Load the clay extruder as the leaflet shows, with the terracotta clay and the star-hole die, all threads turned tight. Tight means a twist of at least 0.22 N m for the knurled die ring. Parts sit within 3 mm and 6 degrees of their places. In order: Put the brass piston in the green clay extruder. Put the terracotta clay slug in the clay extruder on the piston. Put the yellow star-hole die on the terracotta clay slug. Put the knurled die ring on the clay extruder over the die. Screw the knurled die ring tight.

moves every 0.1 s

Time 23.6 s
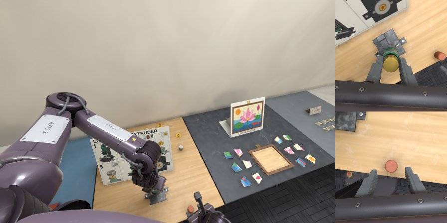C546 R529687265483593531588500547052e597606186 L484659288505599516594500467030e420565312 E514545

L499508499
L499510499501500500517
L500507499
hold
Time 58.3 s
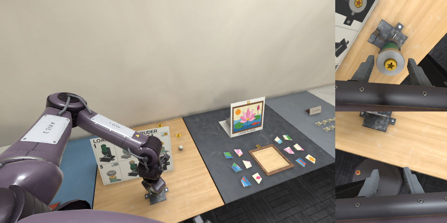C546 R521670251472588538581500559046e616593207 L483665286501600500577499436063e421565312 E514545

L499500499501449500500
L500499499500449500500
L499499500500449500500
L499500499500448500500e498507497
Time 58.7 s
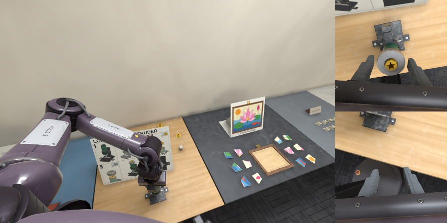C546 R521670251472588538581500559046e616593207 L483664286501600500600499510063e419569311 E514545

L499500499500448500500
L500500499500449500500
L500500499500449500500e500504499
L500499499500449500500e504495503
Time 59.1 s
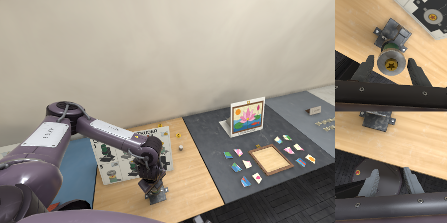C546 R521670251472588538581499559046e616593207 L483665286500600501570499571063e418571310 E514545

L500499499500449500500
L499500499500449500500e502498501
L499500499500449500500e503496502
L500499499500451500460
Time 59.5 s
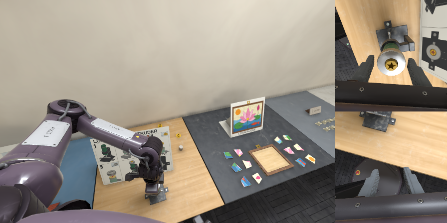C546 R521670251472588538581499559046e616593207 L483665286500600501499499600063e419570310 E514545

L499499499500459500460
L499500499500471500460e501499501
L499500499500485500500
L500499499500495500460
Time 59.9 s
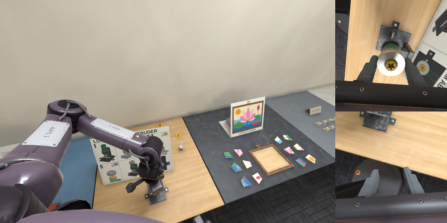C546 R521670251472588538581500559046e616593207 L483664286499600501455499589051e419570310 E514545

L500499498500500500460
L500499498500501500490
L500499498500500500490
L500499498500500500490
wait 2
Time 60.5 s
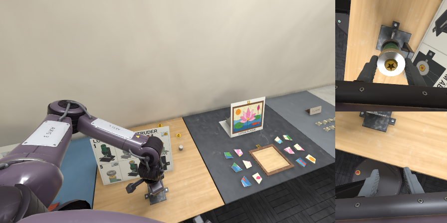C546 R521670251472588538581499559046e616593206 L483664286499600501454499589050e419570310 E514545

L500499498500516500500
L500499498500532500500e503493503
L500499498500542500500
L500499498500549500500
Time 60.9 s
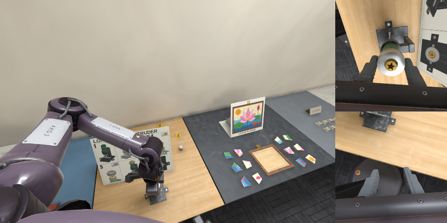C546 R521670251472588538581499559046e616593206 L483665286500600501494499600050e420568311 E514545

L500499498500552500500e506489504
L500499498500552500500
L500499498500552500500
L500499498500552500500
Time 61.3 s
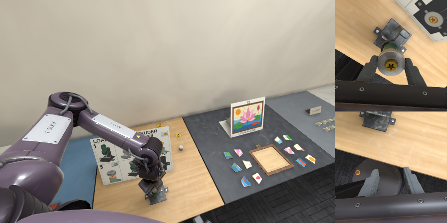C546 R521670250472588538581499559046e616593206 L483665286500600501574499568050e422565312 E514545

L500499498500552500500e506488504
L500499498500552500500
L500499498500552500500
L500499498500552500500
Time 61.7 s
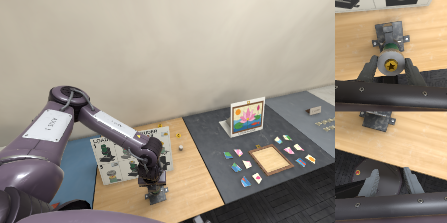C546 R521671250472588538581500559046e616593206 L483665286501600500600499505050e424560314 E514545

L500499498500552500500e508487504
L500499498500552500500
L500499498500551500500
L500499498500551500500e502497501
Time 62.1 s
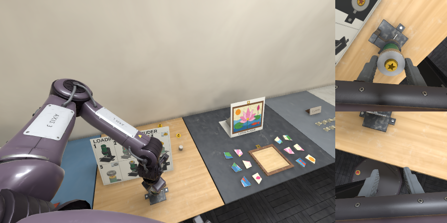C546 R521671250472588538581500559046e616593206 L483665286501600500567499425050e427555315 E514545

L500499498500552500500
L499499498500552500500e502497501
L499499498500552500500e499502499
L499499498500551500500
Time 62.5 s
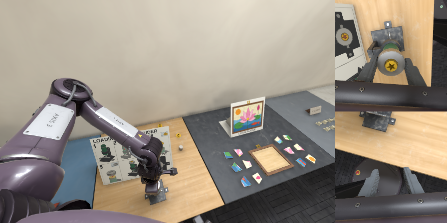C546 R521670250472588538581500559046e616593206 L483665286500600499502499400050e427555315 E514545

L499499498500551500500e501500500
L499499498500551500500
L499499498500551500500e502498501
L499499498500551500500e499502500
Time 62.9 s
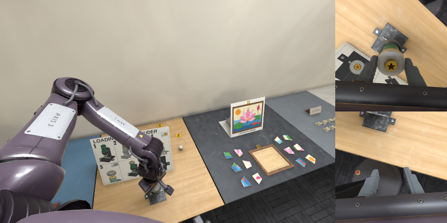C546 R521670250472588538581500559046e616593206 L483665286500600499424499435050e429554315 E514545

L499499498500552500500
L499499498500550500500
L499499498500540500500
L499499498500529500513
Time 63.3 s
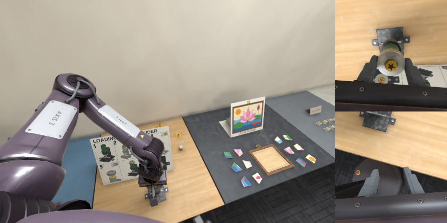C546 R521670250472588538581500559046e616593206 L483665286499600500400499496050e431552316 E514545

L499499498500515500500
L499499498500505500500
hold
hold
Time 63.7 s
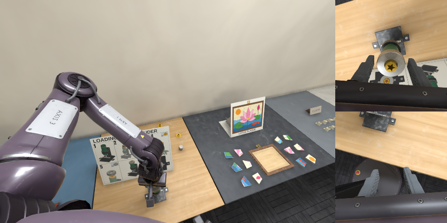C546 R521670251472588538581499559046e616593206 L483665285499600499400499506063e432551316 E514545

L500499500
L500500500500497500500
L499500500500484500500
L499499500500469500500
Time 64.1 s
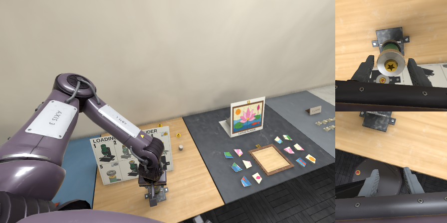C546 R521670251472588538581500559046e616593207 L483665286499600499401499488063e431552316 E514545

L500499499500458500500
L499500499500452500500
L499500499501450500500
L499500500501449500500
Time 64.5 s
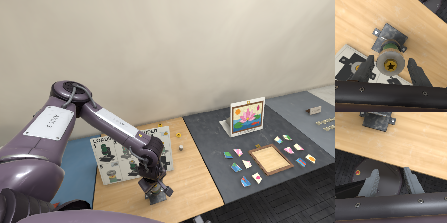C546 R521670251472588538581499559046e616593207 L483665286500600499434499425063e427557315 E514545

L500500499500448500500
L500500499500448500500
L500499499500449500500e493508497
L500499499501449500500
